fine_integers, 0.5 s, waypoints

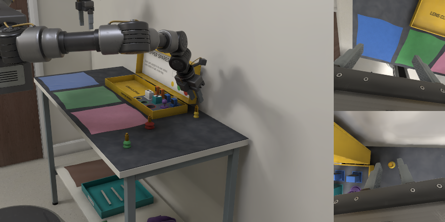R 729 -356 886, 49 10 -87, 21 -98 0, 35. L 541 329 1093, 0 0 -100, 0 -100 0, 110. Base. Camera -215 -1605 1436, 50 78 -36, 85 -53 2
72872,-35597,88623,-29676,-3106,-7889,3530,54085,32945,109278,31416,-1,-8,11000,0,0,0

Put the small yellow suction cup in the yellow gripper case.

73155,-35463,84274,-29680,-3080,-7908,3530,54076,32962,109273,31413,-1,-6,11000,1,0,-2
